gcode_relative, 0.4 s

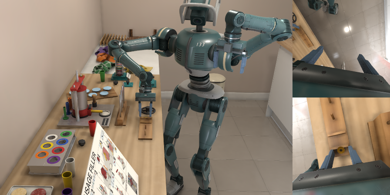R 436 -83 30, 36 26 -90, 58 -81 0, 45. L 400 338 389, 0 0 -100, 0 100 0, 110. Base. Camera 1588 772 826, -73 -53 -43, -60 80 1

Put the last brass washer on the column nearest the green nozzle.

T1 G91 G1 X-0.1 Y-0.3 Z-1.9 A0.1 B0.5 C-0.5 S45.1
